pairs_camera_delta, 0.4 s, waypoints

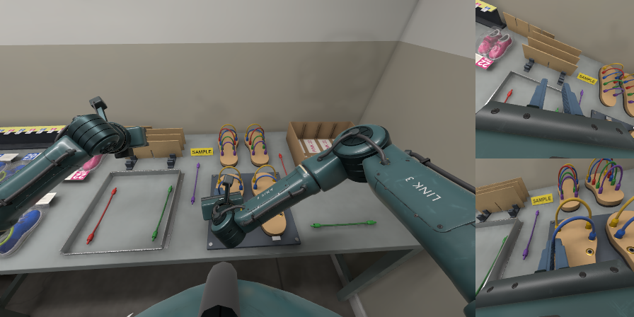R -60 109 600, -20 -21 96, 97 -14 17, 5. L -306 -48 553, -18 -2 98, 97 -17 17, 30. Base. Camera 541, 0 -76 -66

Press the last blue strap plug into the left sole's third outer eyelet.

R: position x=+1 y=+1 z=-1 rotation rx=-1.6 ry=+0.0 rz=-0.7 grip=-5 | L: position x=-1 y=-1 z=+3 rotation rx=-0.2 ry=+0.0 rz=+0.0 | base forward=+0 left=+0 turn_left=+0.0
